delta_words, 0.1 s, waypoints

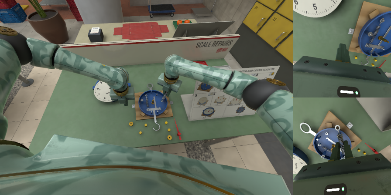R 114 514 348, 0 100 0, 86 0 -52, 14. L -116 529 289, -1 100 -1, 100 1 5, 0. Base. Head 9 58. Camera 633, 0 85 53, 100 0 0

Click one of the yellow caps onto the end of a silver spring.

R left 23 down 14 away 8 ccw 23 close 14 L right 82 down 27 near 30 cw 6 open 27 B500500500 E504496
